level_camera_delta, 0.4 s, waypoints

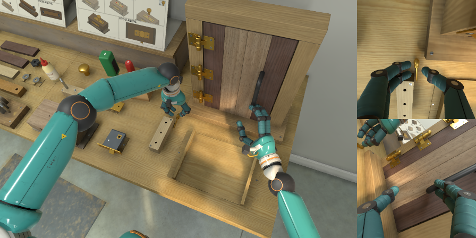R 153 747 442, -28 -3 96, 44 -89 11, 74, tips 0 -46 146, 12 44 146, -12 47 147. L -89 852 540, 2 100 2, 92 0 -38, 20, tips 0 19 145, 12 -19 146, -12 -18 146. Base. Camera 1714, -8 86 51, 100 10 0

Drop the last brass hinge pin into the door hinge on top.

R500501501499500500499i500534495m500464491 L500515501500494500501t500501500i500500500m500499500 B500500500
